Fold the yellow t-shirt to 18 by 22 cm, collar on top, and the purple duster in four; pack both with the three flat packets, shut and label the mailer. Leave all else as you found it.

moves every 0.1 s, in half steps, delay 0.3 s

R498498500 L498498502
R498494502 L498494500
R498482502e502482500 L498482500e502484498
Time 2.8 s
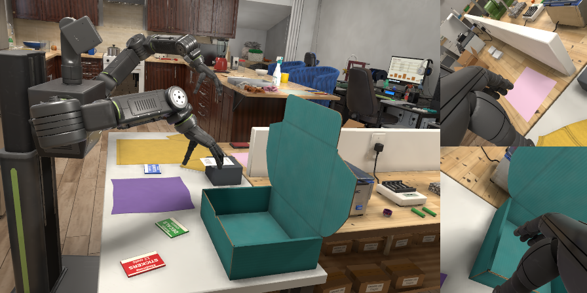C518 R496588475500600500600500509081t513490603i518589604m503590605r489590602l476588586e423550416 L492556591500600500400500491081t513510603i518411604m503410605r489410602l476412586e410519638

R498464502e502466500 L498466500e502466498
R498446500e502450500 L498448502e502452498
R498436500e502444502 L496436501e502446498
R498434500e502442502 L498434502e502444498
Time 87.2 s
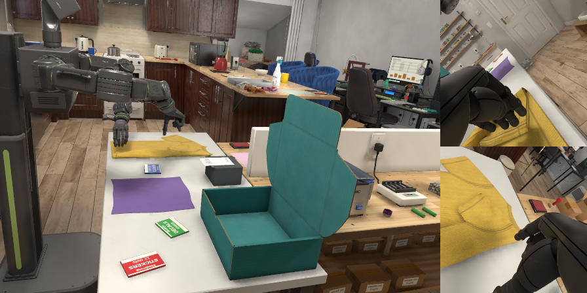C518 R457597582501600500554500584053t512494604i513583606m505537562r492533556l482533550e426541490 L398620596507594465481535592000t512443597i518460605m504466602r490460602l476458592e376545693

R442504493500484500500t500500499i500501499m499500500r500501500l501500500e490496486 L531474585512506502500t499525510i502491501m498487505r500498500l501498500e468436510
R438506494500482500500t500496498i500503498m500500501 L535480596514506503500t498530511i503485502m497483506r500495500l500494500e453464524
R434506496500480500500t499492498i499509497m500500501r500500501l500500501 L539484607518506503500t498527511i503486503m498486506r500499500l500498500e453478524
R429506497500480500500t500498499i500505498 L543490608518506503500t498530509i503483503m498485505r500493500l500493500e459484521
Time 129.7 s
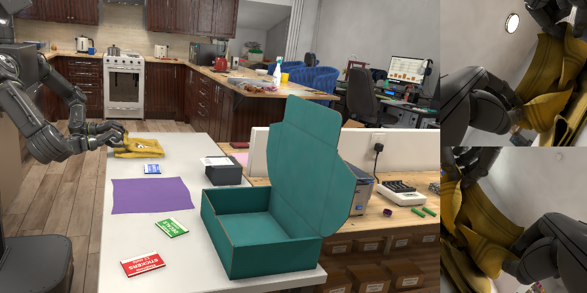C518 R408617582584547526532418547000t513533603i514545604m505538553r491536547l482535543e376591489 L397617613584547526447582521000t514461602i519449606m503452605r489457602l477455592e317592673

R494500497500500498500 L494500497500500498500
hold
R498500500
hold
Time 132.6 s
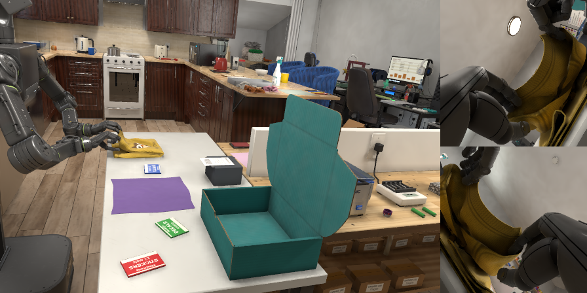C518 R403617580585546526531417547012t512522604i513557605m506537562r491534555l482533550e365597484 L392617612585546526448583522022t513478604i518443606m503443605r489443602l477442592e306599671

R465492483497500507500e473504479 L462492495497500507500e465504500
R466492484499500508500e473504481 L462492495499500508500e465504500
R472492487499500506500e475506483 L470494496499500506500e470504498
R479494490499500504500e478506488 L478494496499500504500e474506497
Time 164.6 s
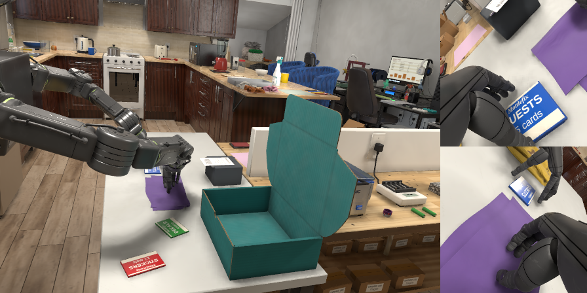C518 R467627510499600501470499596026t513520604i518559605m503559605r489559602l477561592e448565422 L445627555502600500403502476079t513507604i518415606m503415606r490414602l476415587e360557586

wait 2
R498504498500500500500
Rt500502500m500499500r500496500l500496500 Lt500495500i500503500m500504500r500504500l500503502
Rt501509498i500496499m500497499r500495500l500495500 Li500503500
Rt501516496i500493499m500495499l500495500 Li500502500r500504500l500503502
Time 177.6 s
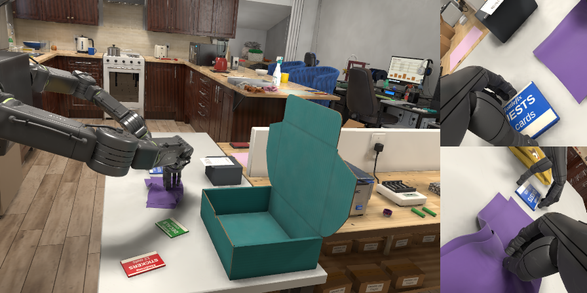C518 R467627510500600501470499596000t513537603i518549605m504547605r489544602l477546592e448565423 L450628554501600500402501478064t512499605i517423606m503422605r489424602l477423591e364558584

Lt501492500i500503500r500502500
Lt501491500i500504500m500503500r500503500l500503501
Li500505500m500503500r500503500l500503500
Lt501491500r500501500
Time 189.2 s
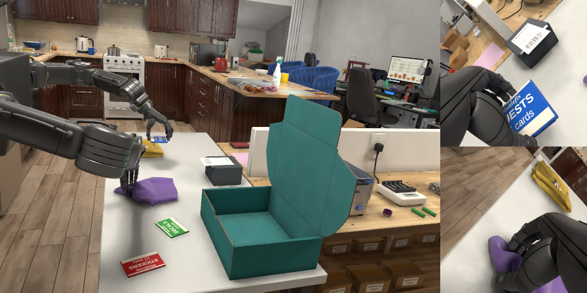C518 R434622496500600501472499596033t513517604i518562605m503562605r489563602l476565592e450557403 L450597555502600501402502478059t512496604i517425605m503424605r489427602l477428592e361547587

R506466499500536498500t500494500i500505500m500505500r500505500l500504500
R506474499500538500500t500498500i500501500m500501500r500501500l500501500
R506478499502538500500t500495500i500504500m500504500r500504500l500504500
R506480499502538500500t500498500i500502500m500502500r500502500l500502500
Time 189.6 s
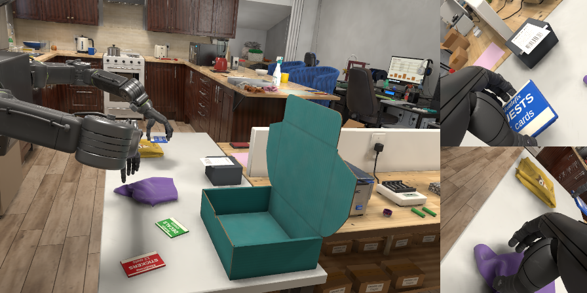C518 R435611496500600500488500599044t513511604i518568605m503568605r489568602l477570592e451552401 L450597554502600501402502478059t512496604i517425605m503424605r489427602l477428592e361547587

R506480499502538500500t500496500i500504500m500504500r500505500l500504499
R506482499500538500500t500498500r500502500l500501500
R508484500500538498500t500496500i500504500m500504500r500504500l500503499
R511486498500536498500t500498500i500502500r500502500
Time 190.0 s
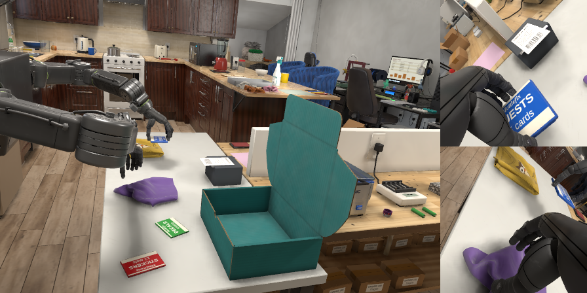C518 R436608496500600501507499600051t512507604i518571605m503571605r489572602l477574592e451552401 L450597555502600501402502478059t512496604i517425605m503424605r489427602l477428592e361547587

R511488498500536498500t500497500i500503500m500503500r500503500l500503499
R511488498500538500500t500497500m500502500r500502500
R511490498502538500500t500497500i500503500m500503500r500503500l500503499
R511490498502538500500t500497500i500503500r500503500
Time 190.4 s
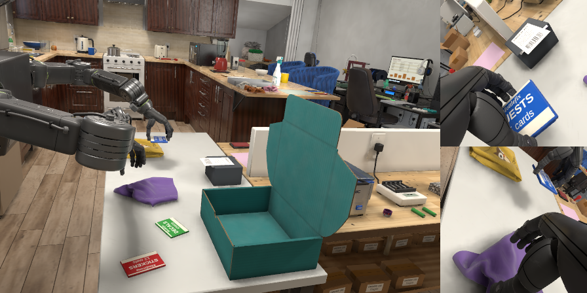C518 R437606497501600501528499596059t512504605i518575605m503575605r489575602l477577591e451553401 L450597555502600501402502478059t512496604i517425605m503424605r489427602l477428592e361547587

R511492498500538498500t500497500i500503500m500503500r500503500l500502499e503500517
R513492498500538498500t500497500i500503500m500503500r500503500l500502499e504488523
R513494498500536498500t500497500i500503500m500503500r500503500l500502499e505474527
R514494499500536500500t500497500i500503500m500503500r500503500l500503498e507462526
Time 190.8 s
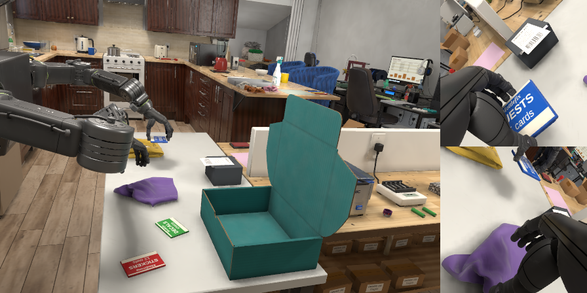C518 R439604496500600501548499588065t512501605i518578605m503578605r489578602l476580590e451555403 L450597555502600501402502478059t512496604i517425605m503424605r489427602l477428592e361547587

R513496498500534500500e505462529
R513496498500532500500m500502500l500503498e505458527
R511498498500526498500e504464523
R507500497500518498500e503472515
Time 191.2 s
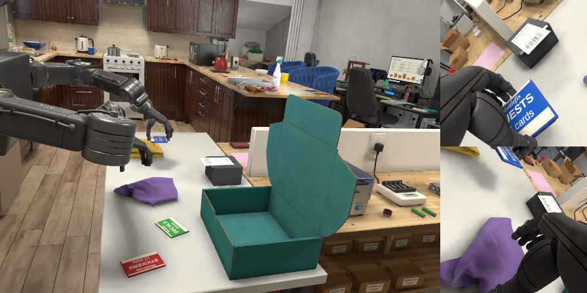C518 R442603497501600501565499576072t512497605i518582605m503581605r489582602l477580590e452552407 L450597555502600501402502478059t512496604i517425605m503424605r489427602l477428592e361547587

R505498497500510500500
hold
R500498498500502500500
hold
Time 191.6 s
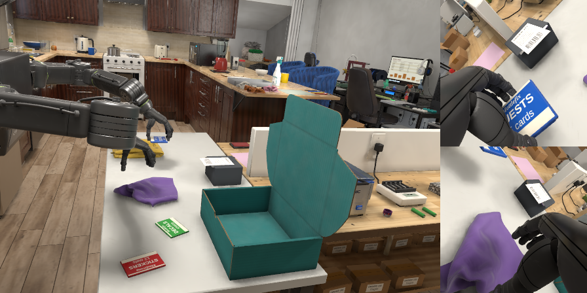C518 R444603497502600501577498564075t512496605i518583605m503583605r489583602l477580590e452545411 L450597555502600501402502478059t512496604i517425605m503424605r489427602l477428592e361547587

hold
hold
B501497500
B504488500
B509476501
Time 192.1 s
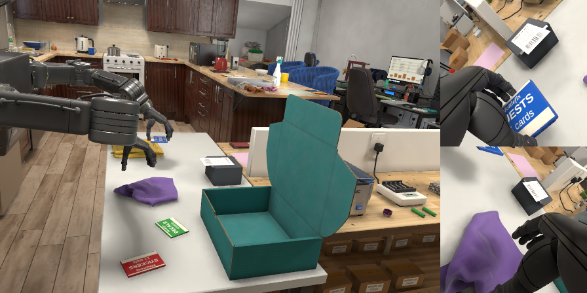C518 R444603497502600501578498563075t512496605i518583605m503583605r489583602l478580590e452545411 L450597555502600501402502478059t512496604i517425605m503424605r489427602l477428592e361547587

B513464501
B516454501
B519447502
B521443502
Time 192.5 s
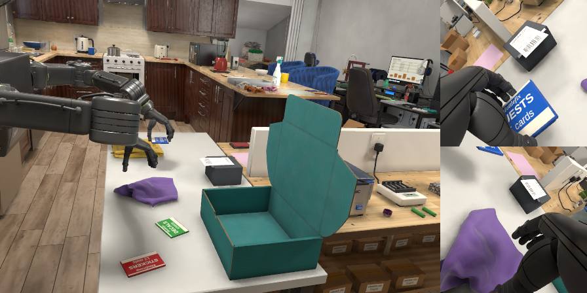C518 R447603493502600500578498563075t512496605i518583605m503583605r489583602l478580590e456545407 L452597551502600500403502478059t512496604i517425605m503424605r489427602l477428592e364547583

B520443502
B519446502
R496498499 B518452501
B515460501
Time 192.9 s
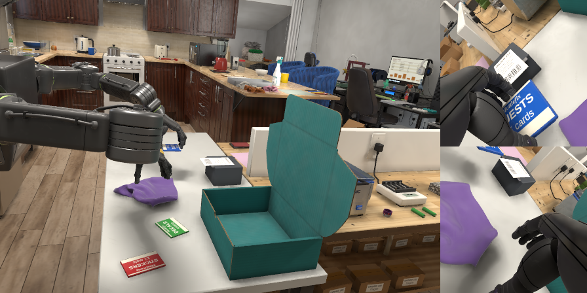C518 R461603473502600501577498563075t512496605i518583605m503583605r489583602l478580590e470545388 L467597531502600501403502477059t512496604i517425605m503424605r489427602l477428592e378547563

B510470501
B506482501
hold
hold
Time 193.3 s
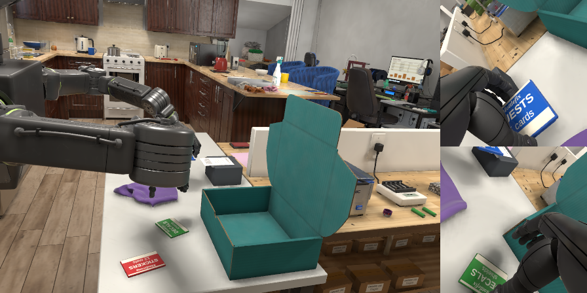C518 R475603455501600501577498564075t512496605i518583605m503583605r489583602l478580590e484545371 L481597513502600501403502477059t512496604i517425605m503424605r489427602l477428592e391547545

hold
hold
L501498494
hold
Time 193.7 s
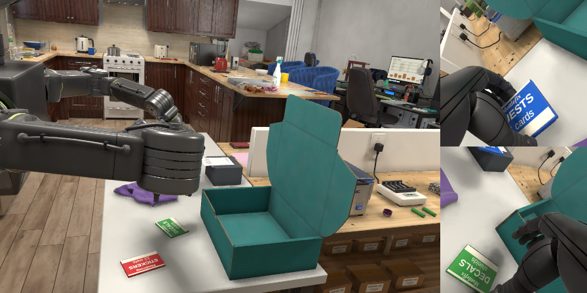C518 R478603452502600501577498564075t512496605i518583605m503583605r489583602l478580590e487545367 L483597510502600501403502477059t512496604i517425605m503424605r489427602l477428592e393547541

hold
hold
hold
hold
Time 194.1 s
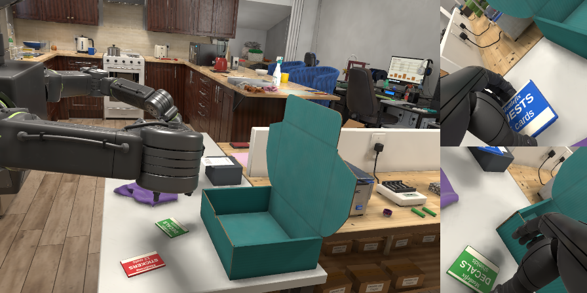C518 R478603452501600501577498564075t512496605i518583605m503583605r489583602l478580590e487545367 L483597510502600501403502477059t512496604i517425605m503424605r489427602l477428592e393547542

hold
L509498485
R498500498e501484504 L521498475
R498502498e501480506 L538498458
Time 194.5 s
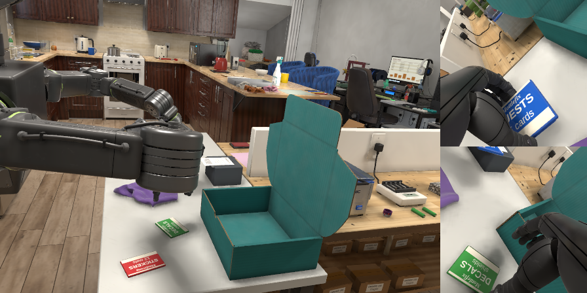C518 R478603452502600501577498564075t512496605i518583605m503583605r489583602l478580590e487545367 L483597510502600501403502477059t512496604i517425605m503424605r489427602l477428592e393547542

R500504500500498500500t500501500e501476504 L553498447
R500504500m500499500e501484506 L560498438
R500508500m500500499l499503499e501484504 L563498435
R500510500502498500500m500499500e499492506 L566498433
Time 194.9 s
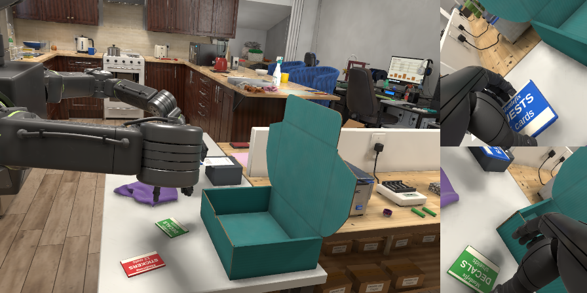C518 R478603452502600501577498564075t512496605i518583605m503583605r489583602l478580590e487543367 L487597506502600501403502477059t512496604i517425605m503424605r489427602l477428592e397548541

R500512500t500501500 L565498435
R500514500t500499500i500499500 L565498437
R500514502500498500500t501500500i499500500r500499500 L567496437500498500500
R498516502t500499500i500499500 L566498439
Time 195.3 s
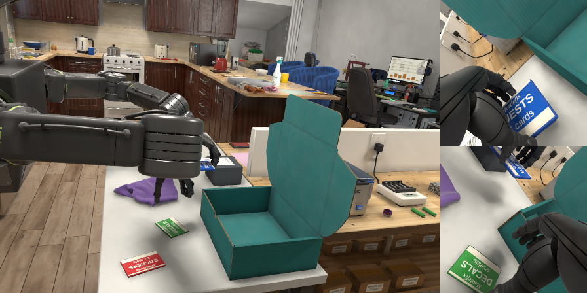C518 R478605453501600501576498565073t512497605i518583605m503582605r489583602l477583589e487541369 L499597495501600501403502477059t512496604i517425605m503424605r489427602l477428592e414549534

R500518502500498500500t500501500l500499500 L566498439
R500518502 L566498441
R500518502 L566498441e567500437
R500520502 L570500440e566500431
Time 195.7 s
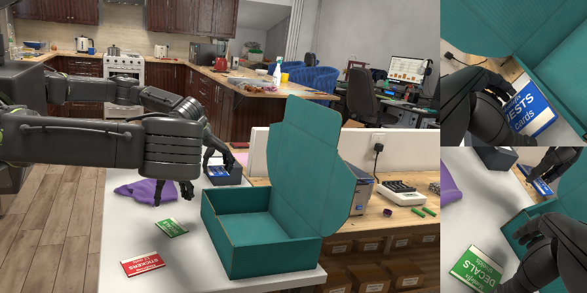C518 R478607453501600501575498566073t513496605i518582605m503582605r489582602l477583589e487542369 L509597486501600501403501476059t512496604i517425605m503424605r489427602l477428592e424550528

R499524504 L575506439e565500425
R501528504 L579514438
R501530504 L581522440
R501532504 L571528448
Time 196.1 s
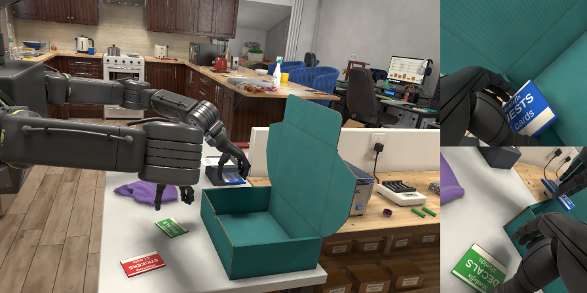C518 R478611454501600501575498566072t513497605i518582606m503582605r489582602l477582589e487544370 L520597477501600501403501476059t512496604i517425605m503424605r489427602l477428592e435550518

R499534504 L554534459
R500536502 L533542474
R498536502e497522507 L519552487
R498536502e497522506 L509566496
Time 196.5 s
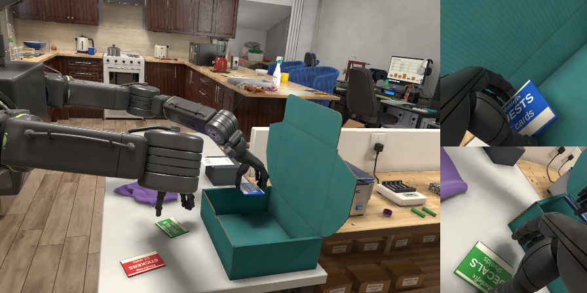C518 R479617455501600501575498566072t513497605i518582605m503582605r489582602l477582589e487549371 L534602466500600501403501476059t512496604i517425605m503424605r489427602l477428592e446552501

R498536500e497520506 L505578497
R498536500e497522504 L500584498
R498532500e497518504 L500582498
R498526500 L498570500
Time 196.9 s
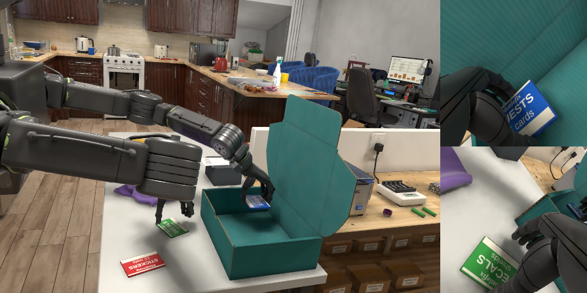C518 R479622455501600501575498566072t513497605i518582605m503582605r489582602l477582589e486551372 L537610465501600501403501476059t512496604i517425605m503424605r489427602l477428592e448556497

R498520498 L498554500
L496534499
hold
R498502500500498500500
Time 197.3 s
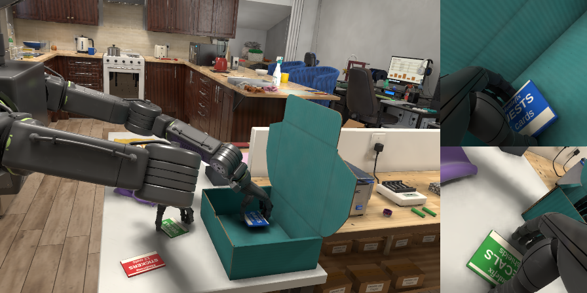C518 R479627455501600501575498566072t513497605i518582605m503582605r489582602l477582589e486554373 L538623465501600501403501476059t512496604i517425605m503424605r489427602l477428592e448562493

Rm500499500
Rt500499500
hold
hold
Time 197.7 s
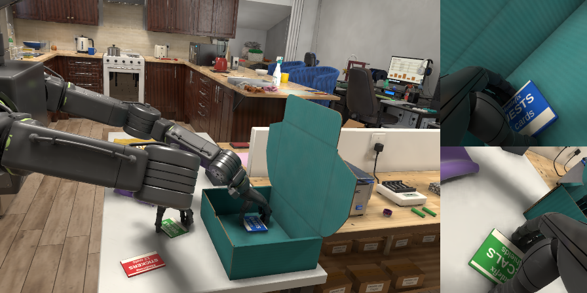C518 R479628455501600501575498566072t513497605i518582605m503582605r489582602l477582589e486555373 L537627465501600501403502476059t512496604i517425605m503424605r489427602l477428592e448565491

hold
Rm501499500 L498498502
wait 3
Rt500502500i500498500m500497500r500498500l500498501 Lt501493500i500505500m500503499r500501500
Rt500503500i500499500m500499500r500494500l500496502 L496500499t500498500i500502500m500501500
Rt500508501i500496500m500497500 Lt500501500i500499500m500499500r500499500
Rt500509501 Lt500501500i500498500m500498500r500498500l500498500
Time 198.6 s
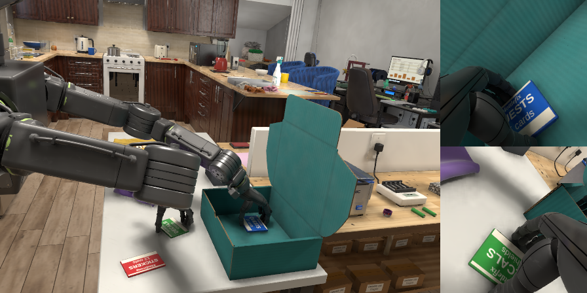C518 R479628455501600501575498567072t513497605i518581606m504581605r489582602l477582589e486555373 L537627465501600501403502476059t512496604i517425605m503424605r489427602l477428592e448565492

Ri500497500m500497500 Lt500501500m500498500
Rt500509500i500498500m500497500 Lr500498500
Ri500498500 Lm500500501r500497500
Rt500508500i500498500m500498500 Lm500501500l500495499
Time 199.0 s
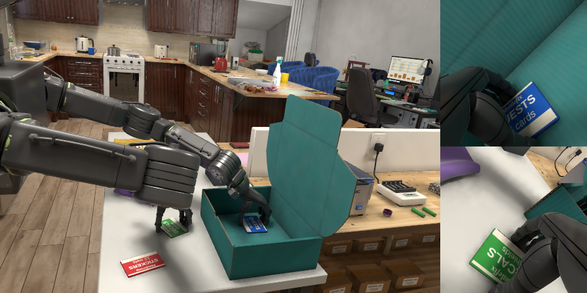C518 R479628455501600501574499567067t512499605i518578606m504579605r489576602l477578590e486555373 L537627465501600501403502476062t512498604i517423605m503423605r489426602l477427592e447565492

Rt501509500i500497500m500497500r500497500l500497501 Lt500503500i500497500m500498500r500496500l500493498
Ri500497500m500496500
Rt501509500i500497500 Li500498500
Ri500496500m500497500r500495500l500495501
Rt500509500i500496500m500497500r500495500l500495500 Lt500501500i500499500m500499500r500499500l500499500
Ri500496500r500495500
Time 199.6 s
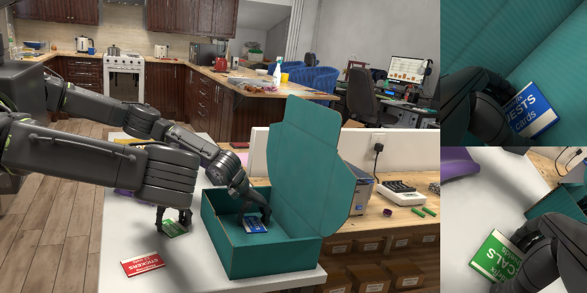C518 R479628455501600501574499567058t512504604i518574605m504574605r489574602l476575591e486555373 L537627465501600501403502476068t512501604i517420605m503421605r489421602l477420590e447565492

Rl500498500 L498492502r500499500
Ri500496500m500497500r500498500 L498484500
L498474500
L498462500
L500450500
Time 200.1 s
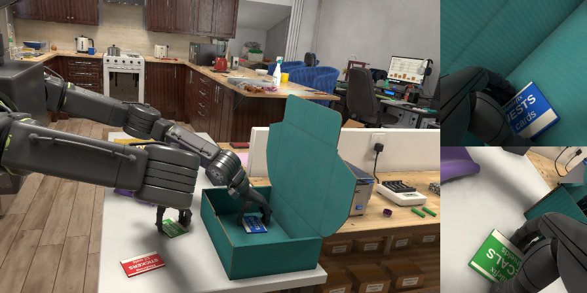C518 R479628455501600501574499567056t513504604i518573605m504573605r489570602l476570592e486555373 L537626465501600501403502476070t512502604i517419605m503420605r489420602l477420590e447565492

L498438500
L498426500e503462515
L498416500e503458515
L498416500t500497501i500502501r500502500l500501500e504456513
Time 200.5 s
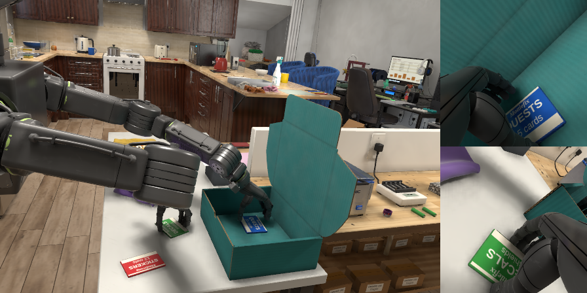C518 R479628455501600501574499567056t512504604i518573605m504573605r489570602l476570592e486555373 L537620465501600501403502476070t512502604i517419605m503420605r489419602l477420590e448561494

L498424500t501492501i500504501m500502500e502460511
L498436500t500495500i500505500m500505500r500504500l500502501
L498450500t500498500i500501500m500501500l499500500
L498466500t500495500i500502500m500502500
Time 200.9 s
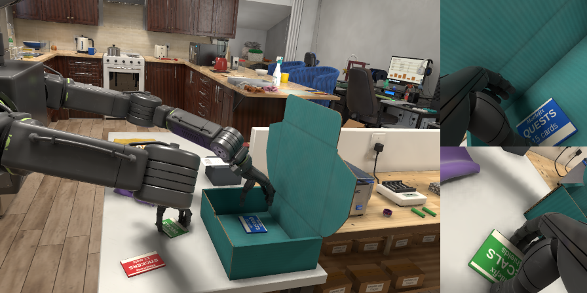C518 R479628455501600501574499567056t512504604i518573605m504573605r489570602l476570592e486555373 L537607465502600501403502476068t512501605i517420606m503420605r489420602l477421590e448554497

Lt500501500i500501500m500501500
L498492500t500497500i500501500
Lt500502500i500499500
Lt500499500
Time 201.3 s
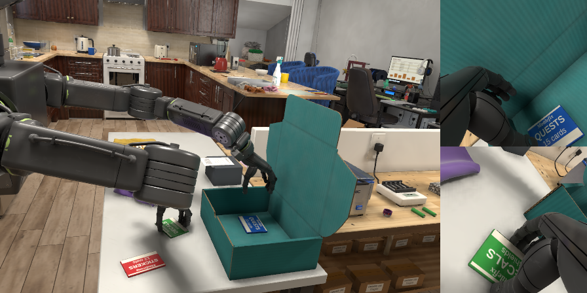C518 R479628455501600501574499567056t512504604i518573605m504573605r489570602l476570592e486555373 L537600465502600501403502476061t513496605i517423606m503422605r489423602l477424591e448551498

Lt500494500i500502500m500502500
L496498501t500501500i500500499r500502500l500499500
R500502498 L484496511t500501500i500499500m500501500
R500500498 L469492525t500497500i500501500m500503500r500503500l500501500
R500498500 L447488543t500500499i500504500
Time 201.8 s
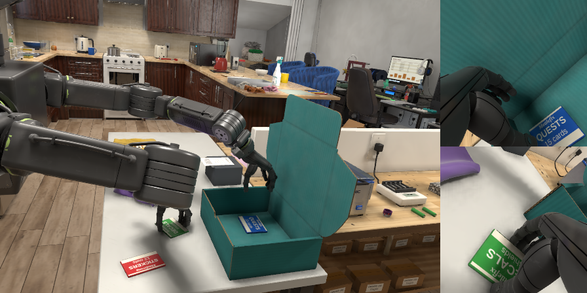C518 R479628455501600501574499567056t512504604i518573605m504573605r489570602l476570592e486555373 L537599465501600501403502476055t513493605i517425606m503425605r489423602l477424591e448551498

R498496500 L430484556t500499500i500502500m500501500r500504500l500503500
R498492500 L420486566m500502500r500502500
R498490500 L415488572t500497500i500504500m500504500r500504500l500503500e432492589
R498490498t500508500i500495500m500496500r500497500l500498500 L413492573500498500500i500503500e427494584
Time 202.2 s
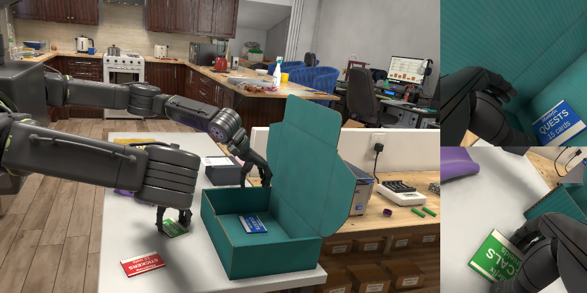C518 R479628455501600501574499567056t513504604i518573605m504573605r489569602l476570592e486555373 L533598468502600501403502476053t513492605i517426606m503427605r489426602l477425592e445551503

R498488498t501506500m500496500r500497500l500497500 L411496573i500503500m500504500r500504500l500503500e424492579
R498486498t500506500i500496500m500496500r500501500l500502500 L411500573500496502500t500498500i500504500
R498486500t500496500i500501500m500499500 L411500573t500497500i500501500r500503500l500503500
R500484500m500501500 L415498572t500499500i500501500m500502500
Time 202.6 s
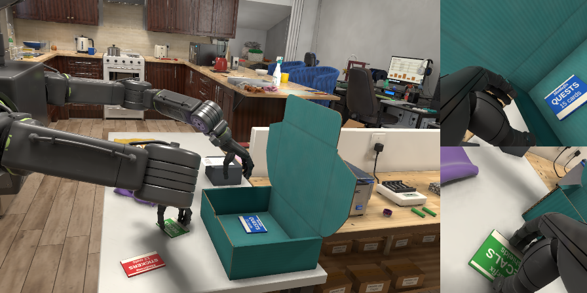C518 R479626455501600501575498567044t513513604i518569605m504570605r489567602l476569592e486554372 L519596481502600501403503475048t513491605i517429606m503431605r489430602l477429592e431550521

R498488500i500502500 L437498551i500501500m500501500
Lt500495499i500504499m500502499
R498496498 Lt500498500i500503500m500501500
Lt500497500m500502500
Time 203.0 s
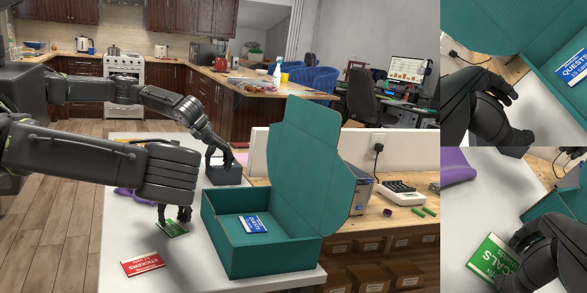C518 R479624455501600501575498567044t513511604i518568605m504568605r489569602l476571592e486553372 L505596493502600501403502474044t513488605i517431606m503433605r489434602l477432592e418549532

Lt500501500m500500501
L498498498
Rt500499500i499502500m500498500 Lm500499500
Rt500494501i498508501m500487494r500492498l501497500
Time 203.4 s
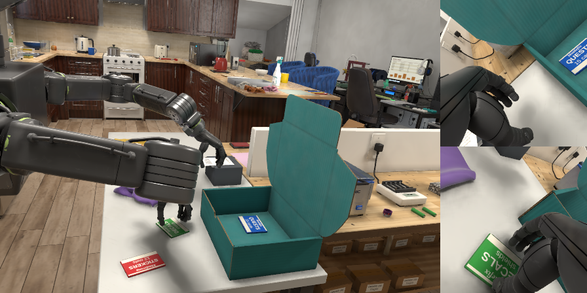C518 R479624455501600501575498567046t513510604i518569605m504569605r489569602l476571592e486553372 L502596495502600501403502474039t513486604i517434605m503435605r489434602l477432592e417549533

Rt500490501i497512501m500475481r501474486l503481497
Rt500483499i496516498m501471468r502467469l506464483
Rt501488499i497510498m502481465r502474460l505466465
Rt500491498i498507498r501491469l503482464
Rt500495499i499502500m500499490r501498483l500497477
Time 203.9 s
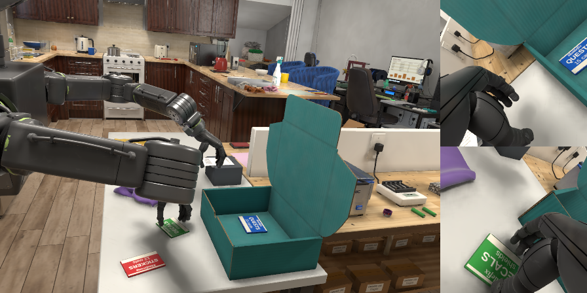C518 R479624455501600501575498567049t512505605i516576606m503555598r489559599l478565592e486553372 L502596495501600501403502474040t513487604i517434606m503434605r489434602l477432592e417549533

Ri500502500m500500496l500500492
Ri500501500r500499497l501500498
Rt500501500i500499500l501500497
R498500498l500500498
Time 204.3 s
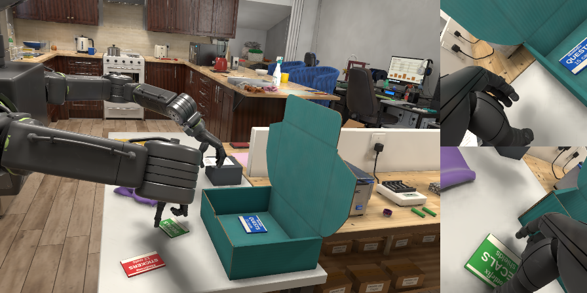C518 R479624455501600501575498567059t513491604i513588604m505537564r492534558l482533554e486553372 L502596495501600501403502474040t513487604i517434606m503434605r489434602l477432592e417549533

R500502498t500504501i499500500l500500498
R501502496i500498501
R501504496500500502500t500504501i500496501
R501504496t500505501i500493502r500501500l500500499
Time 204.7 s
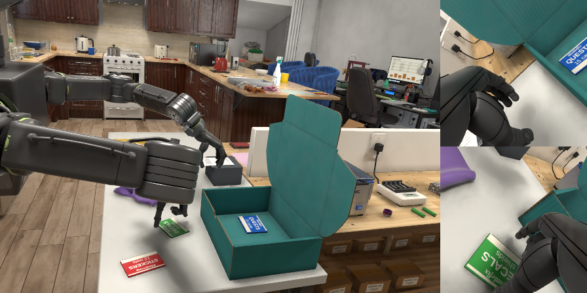C518 R479624455501600501575498567058t513492604i513587604m505537562r491533556l482533551e486553372 L502596495501600501403502474040t513487604i517434606m503434605r489434602l477432592e417549533

R501504496498500502500t500501500i500499500
R501504496t500503498i500496497
R501504496t500503500i500498500
Rt499500500i500500499
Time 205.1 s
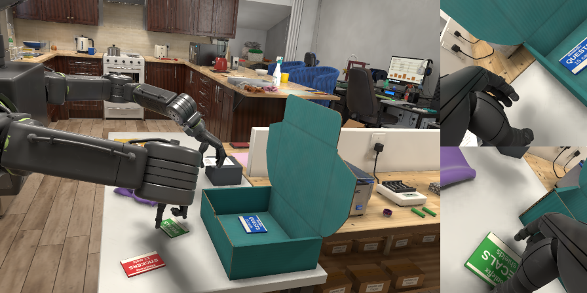C518 R479625455500600501574499567050t513496605i513582606m505537562r491534555l482533550e486553372 L502596495501600501403502474040t513487604i517434606m503434605r489434602l477432592e417549533

Rt500501499i500499500
Rt500505500i500494500m500500499r500500499
Rt500501498i500499498m500499500r500499500
Rt500498500i500502499m500500501
